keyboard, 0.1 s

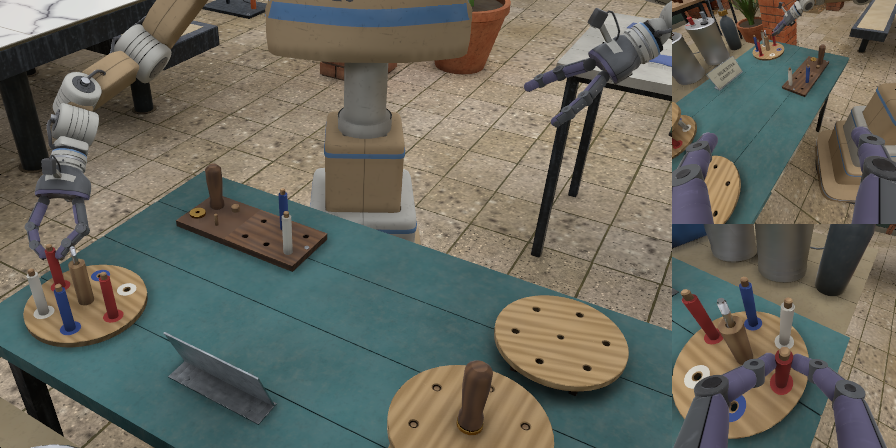R -477 691 924, -4 60 -80, -100 -2 4, 11, tips 0 -14 146, 0 13 147. L 339 458 1018, -82 56 -6, -4 5 100, 126, tips 0 75 146, 0 -74 147. Base. Camera 776, 0 57 82, 100 0 0

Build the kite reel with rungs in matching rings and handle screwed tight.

R> z6 thumb 0 -2 0 index 0 2 0
